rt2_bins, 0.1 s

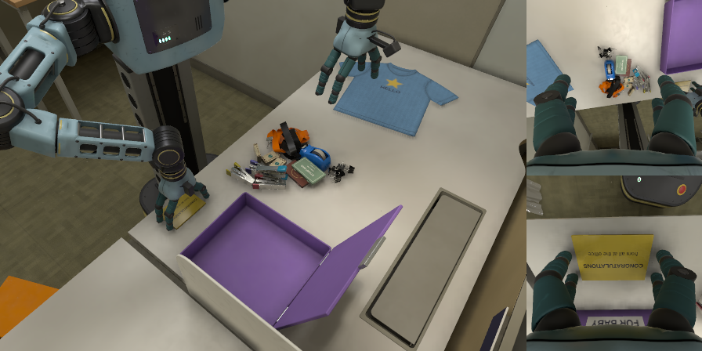R 378 -210 768, -1 0 -100, -19 98 0, 112, tips 18 -64 131, 19 64 131, -19 64 131, -19 -64 131. L 548 154 1080, 0 0 -100, 0 -100 0, 112, tips 19 66 131, 19 -66 131, -19 -66 131, -19 66 131. Base. Camera 944 -410 1563, -49 41 -77, 64 77 0

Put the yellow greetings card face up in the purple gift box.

0 128 128 127 128 128 128 0 128 128 128 128 128 128 128 128 128 128 128 128 128 128 128 128 128 128 0 128 128 128 128 128 128 128 128 128 128 128 128 128 128 128
